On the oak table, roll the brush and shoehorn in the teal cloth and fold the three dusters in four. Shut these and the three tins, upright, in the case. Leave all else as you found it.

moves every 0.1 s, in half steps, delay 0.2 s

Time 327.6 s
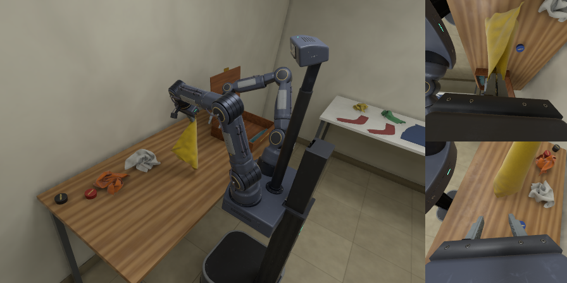C534 R519695583470580448405480523055e606615597 L489666543528587542417500556002e524604460

R507522505476512502500 L510482506489500509500
R507522505476512502500 L510480506489500509500
R506522506474510503500 L510482506488500507500
R507522508474510503500 L510482506488500507500
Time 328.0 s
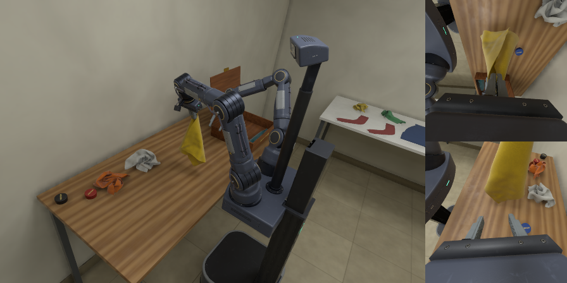C534 R520700584463569437408483535055e607619603 L491663545523591534418500557002e525604462

R507522508474512503500 L510482506488500507500
R507520508474512503500 L510480506489500509500
R507520508474512503500 L510480506489500509500
R507522508476512502500 L509482504488500507500
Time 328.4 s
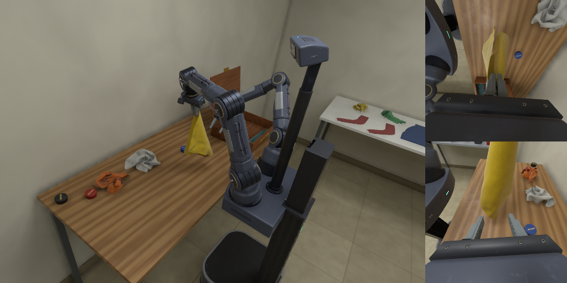C534 R521705586456555429412489545055e608627610 L493659547518595525418500557002e525603466

R507522508476512502500 L507482505488500507500
R507520508476512502500 L507482505491500508500
R505512504485508502500 L506488503494500506500
hold
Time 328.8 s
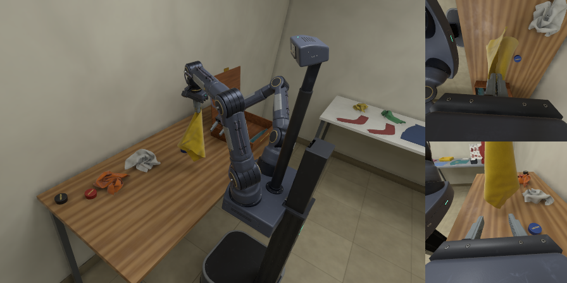C534 R523710588449540424416496555055e610635617 L494655548512598517418500557002e526603470

hold
hold
hold
hold
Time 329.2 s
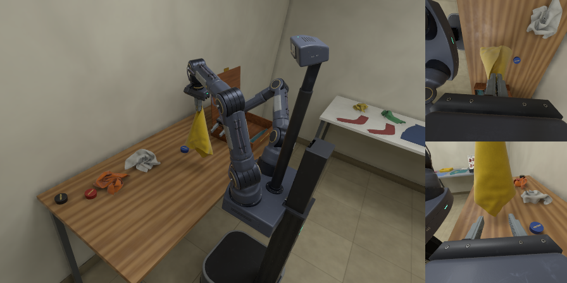C534 R523711589446534423418499558055e611638619 L495654549509599514418500557002e526603471

R499498498 L501500495
R498498497
R500498496 L500500496
hold
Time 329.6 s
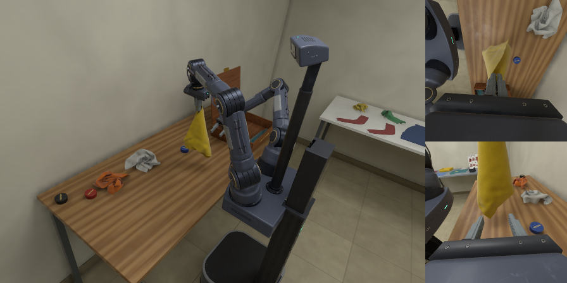C534 R523711589446534423418499558055e611638619 L495654549509598514418500557002e526603471

hold
hold
hold
hold
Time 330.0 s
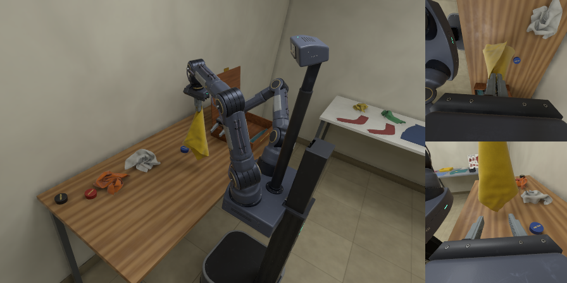C534 R523711589446534423418499558055e611638619 L495654549509598514418500557002e526603471

hold
hold
hold
hold
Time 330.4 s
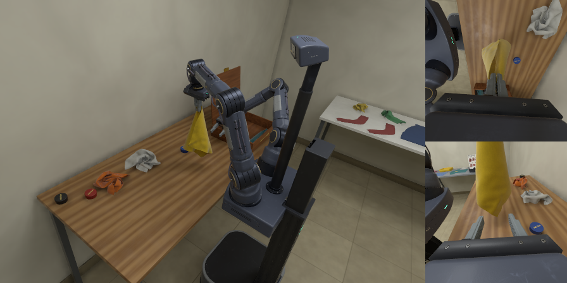C534 R523711589446534423418499558055e611638619 L495654549509598514418500557002e526603471

hold
hold
hold
hold
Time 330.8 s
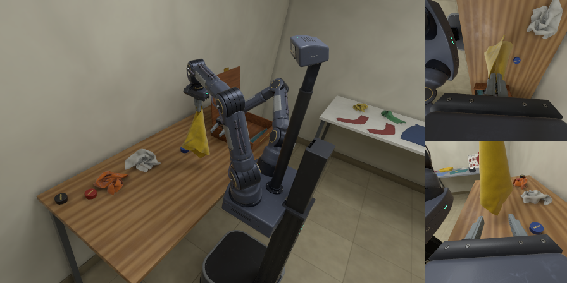C534 R523711589446534423418499558055e611638619 L495654549509598514418500557002e526603471

hold
hold
hold
hold
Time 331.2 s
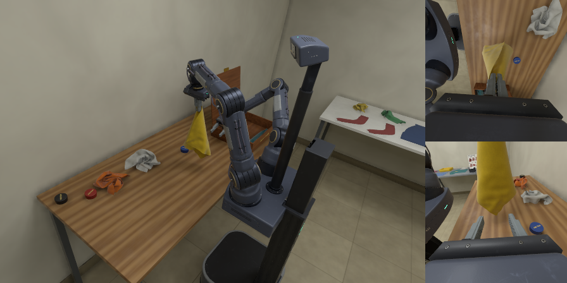C534 R523711589446534423418499558055e611638619 L495654549509598514418500557002e526603471

hold
hold
hold
hold
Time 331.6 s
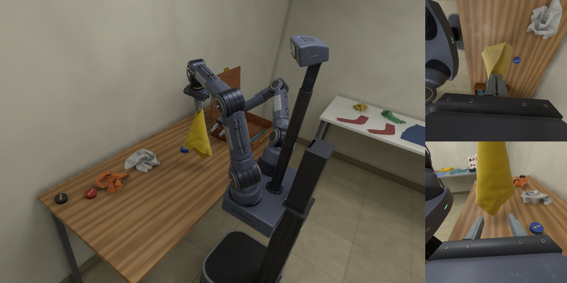C534 R523711589446534423418499558055e611638619 L495654549509598514418500557002e526603471

hold
hold
hold
hold
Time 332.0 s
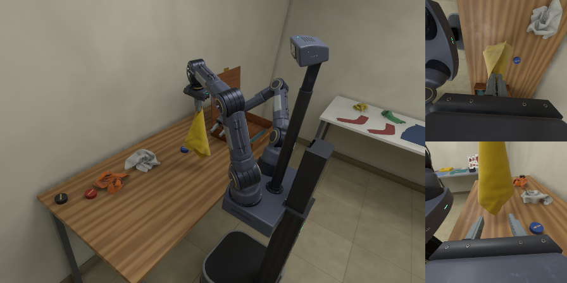C534 R523711589446534423418499558055e611638619 L495654549509598514418500557002e526603471

hold
hold
hold
hold
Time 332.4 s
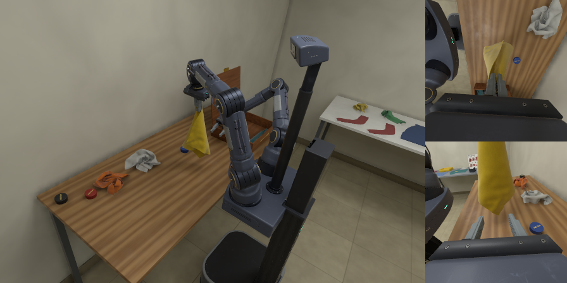C534 R523711589446534423418499558055e611638619 L495654549509598514418500557002e526603471

hold
hold
hold
hold
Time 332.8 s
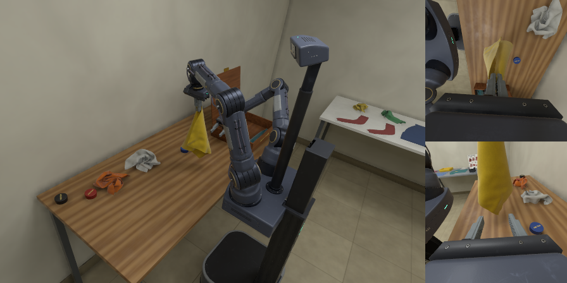C534 R523711589446534423418499558055e611638619 L495654549509598514418500557002e526603471

hold
hold
hold
hold
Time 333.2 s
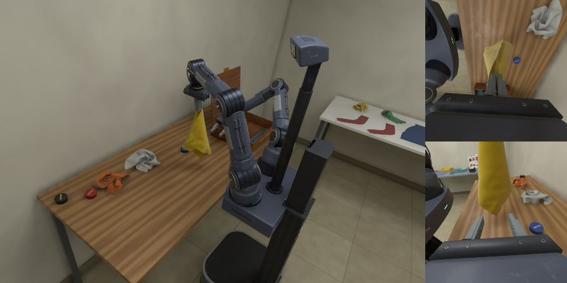C534 R523711589446534423418499558055e611638619 L495654549509598514418500557002e526603471

hold
hold
hold
hold
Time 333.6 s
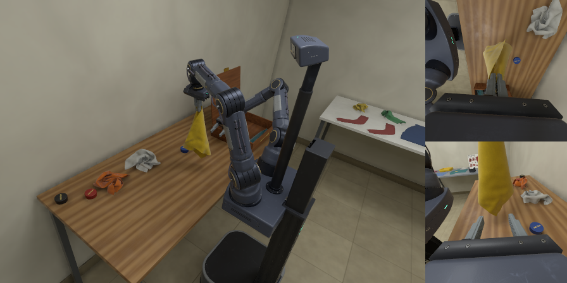C534 R523711589446534423418499558055e611638619 L495654549509598514418500557002e526603471

hold
hold
hold
hold
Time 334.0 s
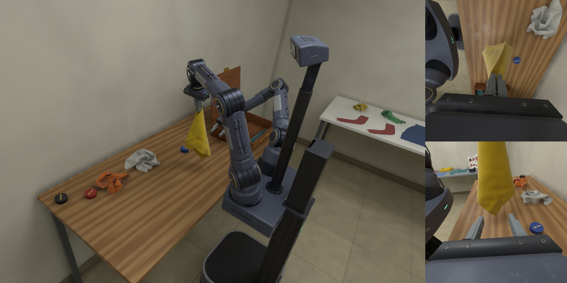C534 R523711589446534423418499558055e611638619 L495654549509598514418500557002e526603471

hold
hold
hold
R499498498498500501490 L502498496500508500500
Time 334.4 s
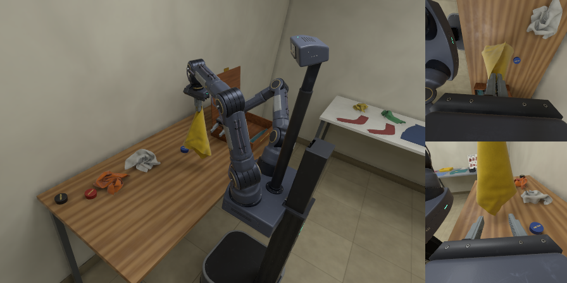C534 R523711589446534423418499558055e611638619 L495654549509598514418500557002e526603471

R495500499 L503496498500516500500
R491500501 L506496499500524500500
R489500502 L506498499500528500500
R489500502498500501500 L507498496500532500500
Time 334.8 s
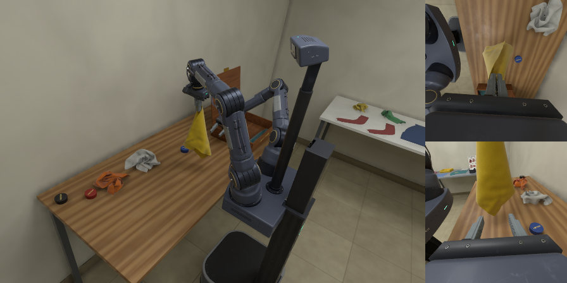C534 R522712589446533423418499557055e610639620 L495654549511599513424500565002e525603472

R488500500 L508496498500534500500
R488500500498500501500 L508496498500532500500
R489500502498500501500 L506496499500532500500
R489500502 L505496497500532500500
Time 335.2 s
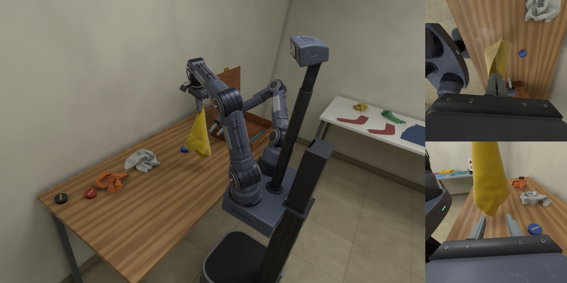C534 R519712590446532423418500557045e608641621 L497653549514599510441500581002e524604473

R488500500498500501500 L507498496499532498500
R488500500 L507498496500532500500
R489500502498500501500 L505496497500532500500
R489500502 L505496497502532499500
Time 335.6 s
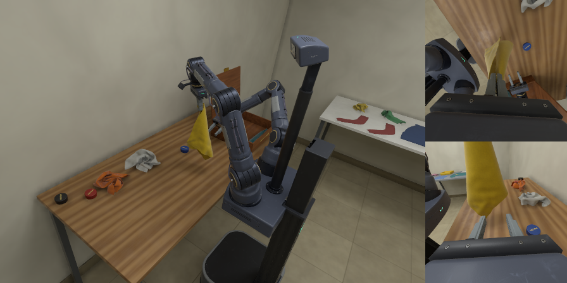C534 R517712591445531422418500557045e607643622 L498653549516598507459501591002e523605475

R489500502498500501500 L508498498500532500500
R488500500498500501500 L507496496500532500500e501502513
R488500500498500501500 L508496498500532500500
R488500500498500501500 L506496499500532500500
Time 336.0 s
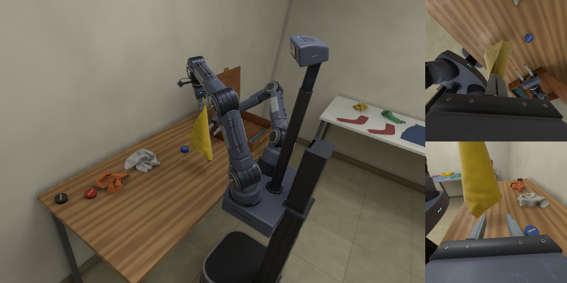C534 R514713591445530422418500557045e605645622 L499653549517598503481500598002e522605476

R489500502499500503500 L505498497500532500500
R489500502499500503500 L504498495500532500500
R489498502498500501500 L505496497502532499500
R488500500 L505496497500532500500
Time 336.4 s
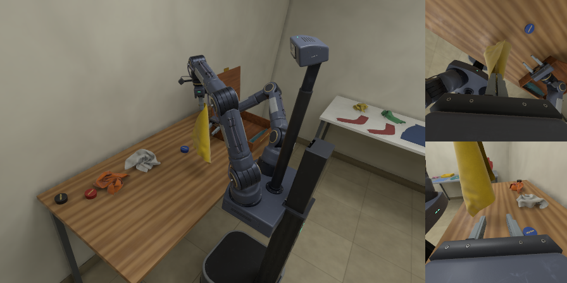C534 R511713592445528421418500557045e603647623 L500652549517598498508500600002e521606479

R488500500498500501500 L507496496500532500500
R491500501 L506498499500530500500
R491498501498500501500 L505498497500526500500
R493500500 L504498495500520500500
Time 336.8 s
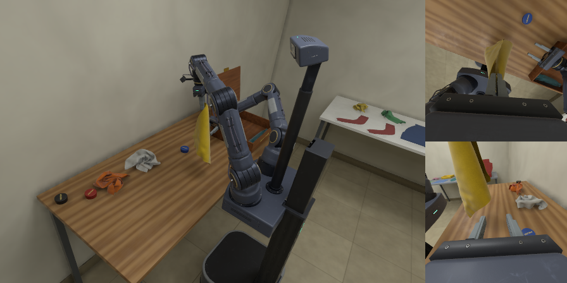C534 R509713593445527421418500557045e601649624 L501651549517598495529500596002e521607480

L502496496502514499500
R499498498
L501498497500502500500
hold
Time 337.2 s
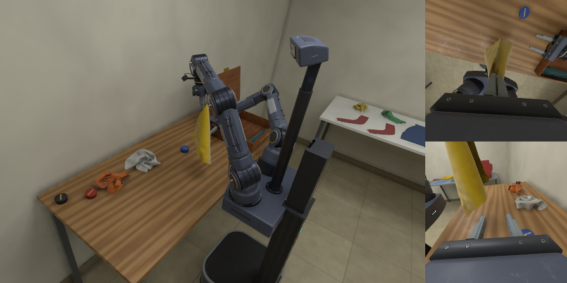C534 R508713593445526421418500557045e600650624 L501651549516598493541500591002e520607481

hold
hold
L502500496
hold
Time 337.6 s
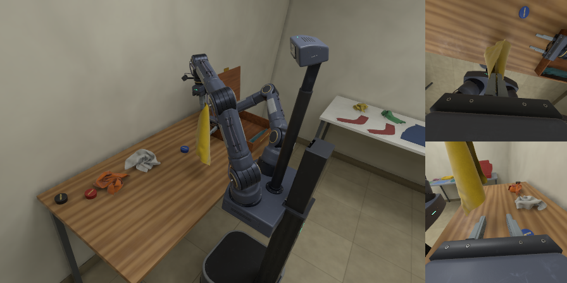C534 R508713593445526421418500557045e600650624 L501651549516598493541500591002e520607481

hold
hold
hold
hold
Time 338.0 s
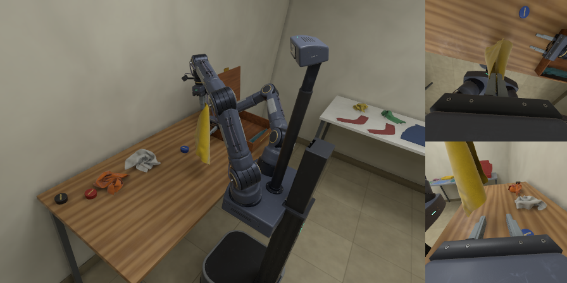C534 R508713593445526421418500557045e600650624 L501651549516598493541500591002e520607481

hold
hold
hold
hold
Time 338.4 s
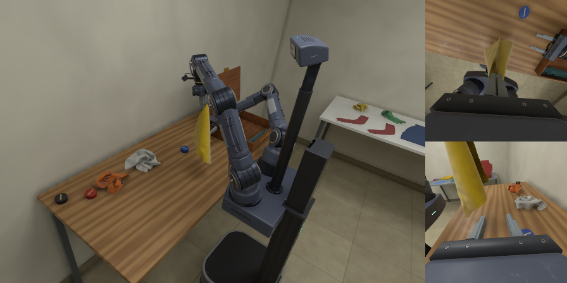C534 R508713593445526421418500557045e600650624 L501651549516598493541500591002e520607481

hold
hold
hold
hold
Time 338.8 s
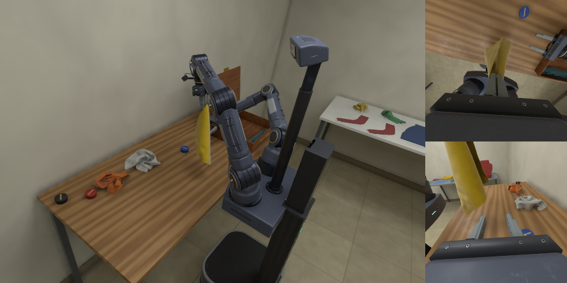C534 R508713593445526421418500557045e600650624 L501651549516598493541500591002e520607481

hold
hold
hold
hold
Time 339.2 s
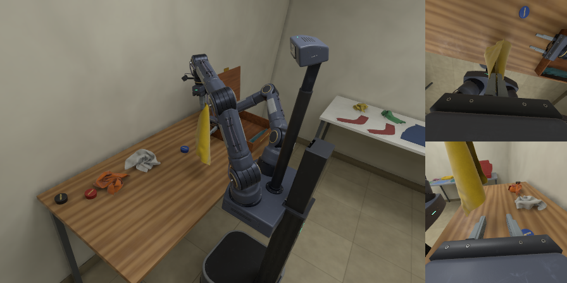C534 R508713593445526421418500557045e600650624 L501651549516598493541500591002e520607481

hold
hold
hold
hold
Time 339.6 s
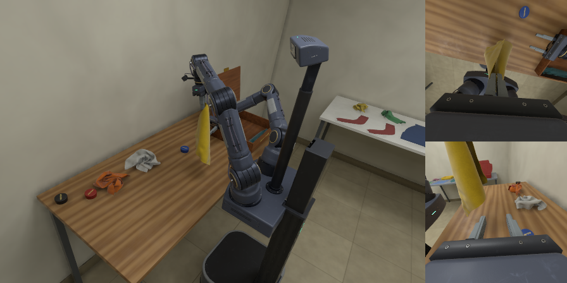C534 R508713593445526421418500557045e600650624 L501651549516598493541500591002e520607481

hold
hold
hold
hold
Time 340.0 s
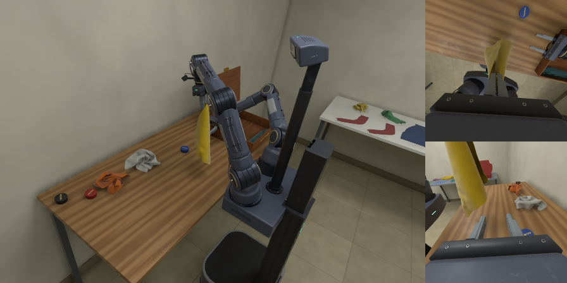C534 R508713593445526421418500557045e600650624 L501651549516598493541500591002e520607481

hold
hold
hold
hold
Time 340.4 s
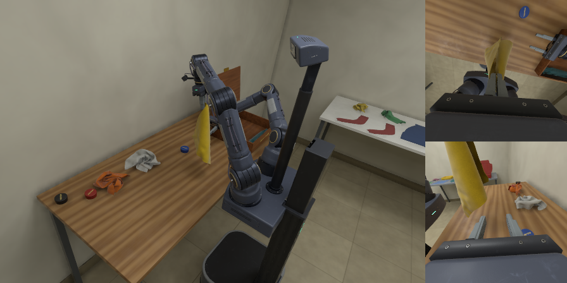C534 R508713593445526421418500557045e600650624 L501651549516598493541500591002e520607481

hold
hold
hold
hold
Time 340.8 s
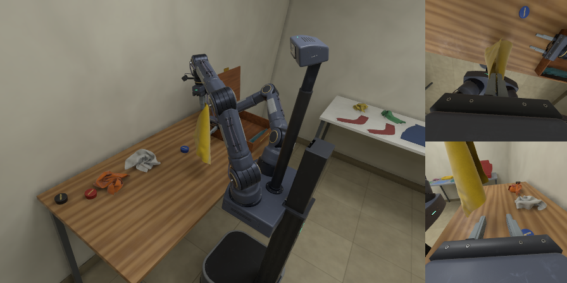C534 R508713593445526421418500557045e600650624 L501651549516598493541500591002e520607481

hold
hold
hold
hold
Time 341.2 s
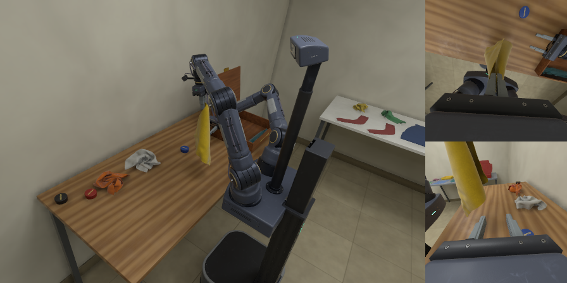C534 R508713593445526421418500557045e600650624 L501651549516598493541500591002e520607481

hold
hold
R496494489498496501489
R491490480495492503500
R485484470493490504500
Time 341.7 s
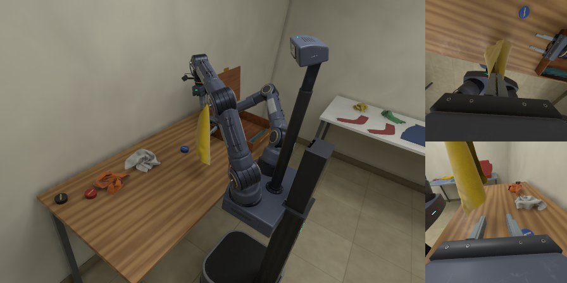C534 R507713593446525420417501556045e600650624 L501651549516598493541500591002e520607481

R482480464491488505500
R481478460491486505500
R480480461491486505500
R481478460491484505500
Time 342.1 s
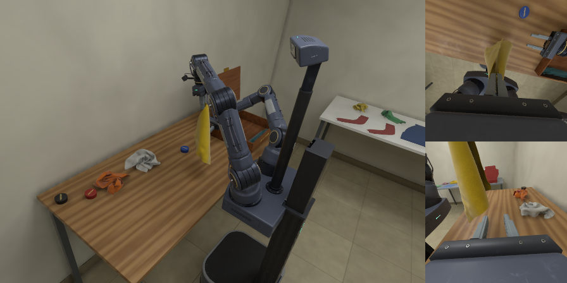C534 R504710587451520415413501550034e596652625 L501651549516598493541500591002e520607481

R481478463491486505500
R480478461489486504500
R481478463489486504500
R482480464491486505500
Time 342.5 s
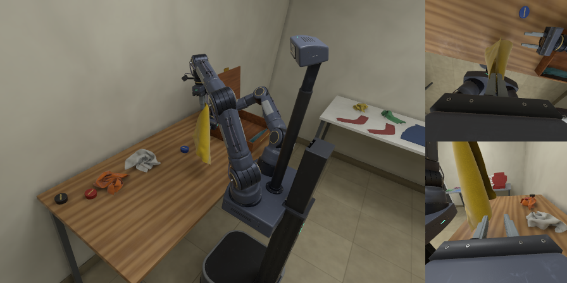C534 R500706579460512409408501540034e589656624 L501651549516598493541500591002e520607481

R486484469493488504500
R489486474495490503500
R492490482497494502500
R497494490
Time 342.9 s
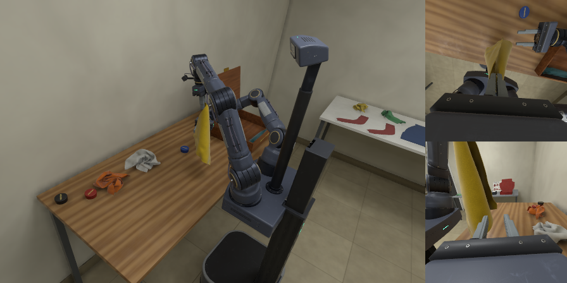C534 R496702572469505405405500531034e582660623 L501651549516598493541500591002e520607481

R500496496
hold
hold
hold
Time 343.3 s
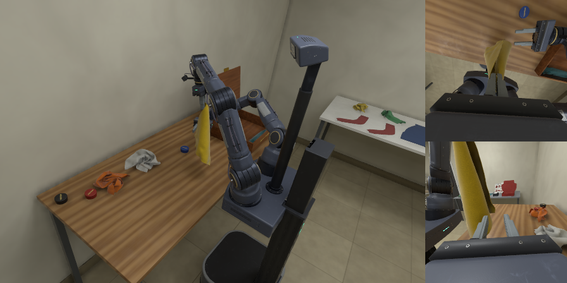C534 R495701571471504404404500529034e580661623 L501651549516598493541500591002e520607481

R497498488500490500500
R491498477498480501500
R488498472500478500500
R489498474500478500497
R489496474500478500500
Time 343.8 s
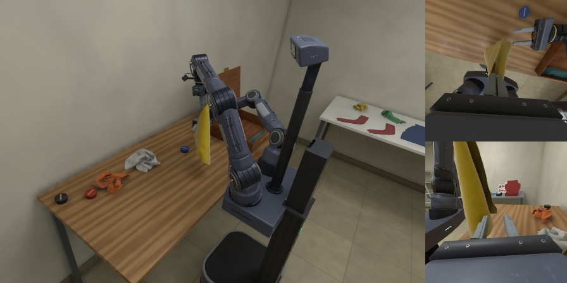C534 R494701569478503402402500522034e576662621 L501651549516598493541500591002e520607481

R489498474500480500500
R496498472500488500500
R499498470
R501498469
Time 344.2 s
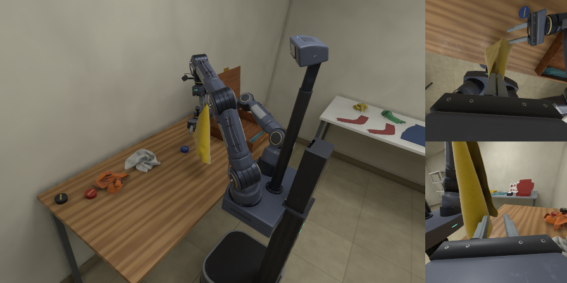C534 R491701564494503400400500506031e566666617 L501651549516598493541500591002e520607481

R501500469
R501500469
R502500471
R502498483
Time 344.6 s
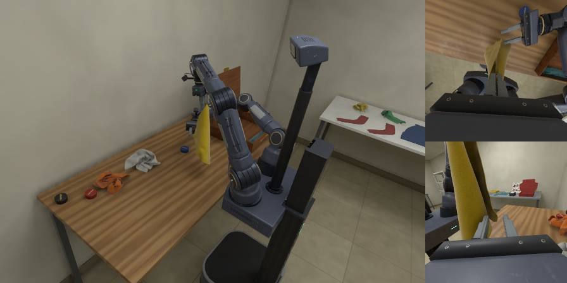C534 R491701557495503400400500505031e564666615 L501651549516598493541500591002e520607481

R500498493
hold
hold
hold
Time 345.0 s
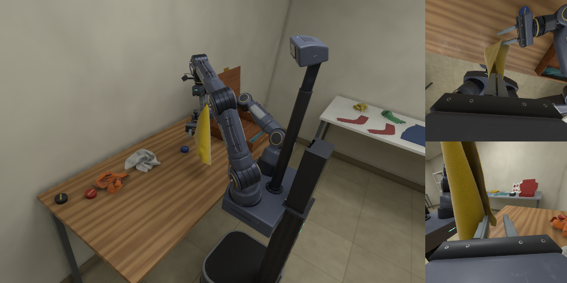C534 R490701554495503400400500505031e564665615 L501651549516598493541500591002e520607481

L502498499
hold
hold
hold
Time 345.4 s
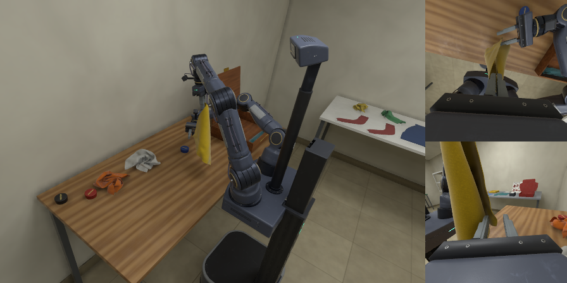C534 R490701554495503400400500505031e564665615 L501651549516598493541500591002e520607481

hold
hold
hold
R503498517
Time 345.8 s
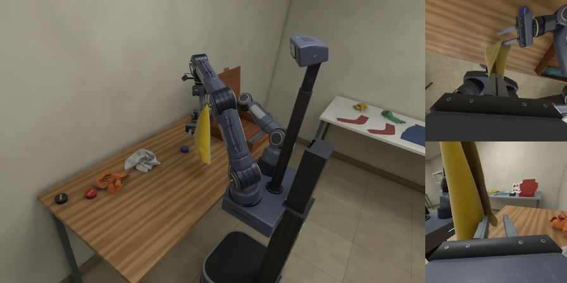C534 R490701554495503400400500505031e564665615 L501651549516598493541500591002e520607481

R503498537
R504498546 L503500501
R504498546
R504498546 L494498501500494504500
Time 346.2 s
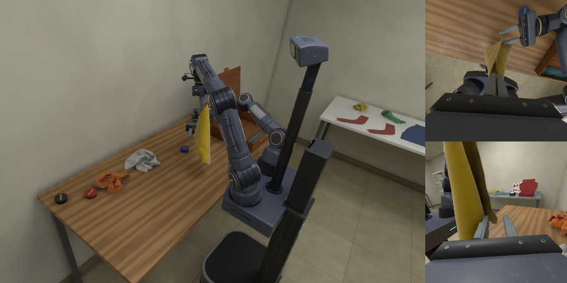C534 R491701559495503400400500505031e565666616 L501651549516598493541500591002e520607481

R503498545 L483498503502486508500
R503496545 L477500504503482510500
R504496542 L474500503503482510500
R507498528500506500500 L476498502503482510500
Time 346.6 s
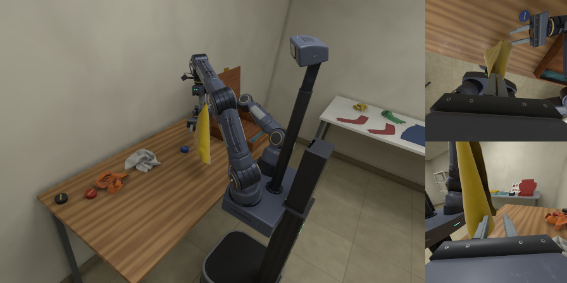C534 R491700568495503400400500505031e566668617 L499651550514599494537501593002e520607481

R513498514500512500500 L479498503503482510500
R518498508501516502500 L479498503502482511500
R517500506501516502500 L477498504502482511500
R516500507500516500500 L477498504503482510500
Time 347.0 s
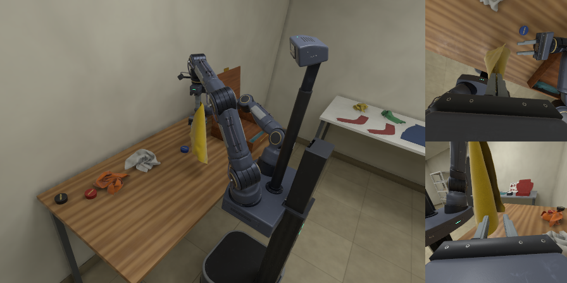C534 R492700575491503400400500509031e569668619 L494651551508600498524500597002e520607481

R516498507500516500500 L478500501503478510500
R516498507500516500500 L486500499501470506500
R516500507500516500500 L496498498501460502500
R517500509500516500500 L502498499500450500500
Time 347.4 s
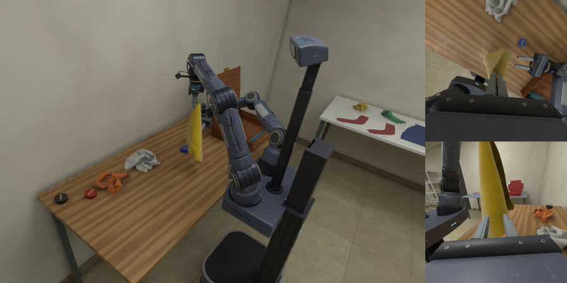C534 R496700577479503402402500521031e578664622 L489651552501600500510500600002e521607482

R517500509500516500500 L503498498500446500500
R514500508500516500500 L502500496500440500500
R516500507500516500500 L501498497500434500500
R516498507501514502500 L501498497500430500500
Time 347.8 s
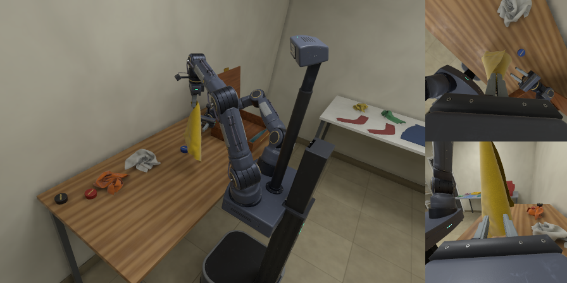C534 R499701579468503405405500532031e586661625 L488651552500600500476500597002e522607482

R517498509500516500500 L501500497500426500500
R517498509500516500500 L502500496500422500500
R516500507502514499500 L502498496500416500500
R510500501502514499500 L501498497500412500500
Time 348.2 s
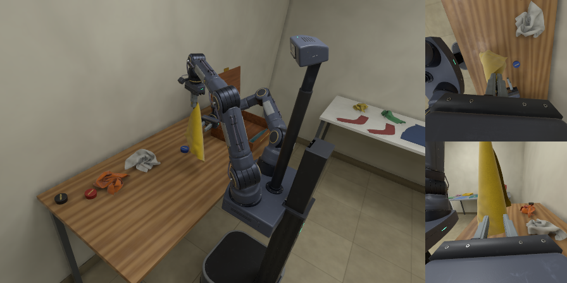C534 R502701581457503410410500543031e594658626 L488651552500600500431500572002e524606483

R506500494500512500500 L501498497500410500500e516496512
R505498493500510500500 L501498497500406500500
R505498493500510500500 L502498499500404500500
R505498493500512500500 L501500497502402499500
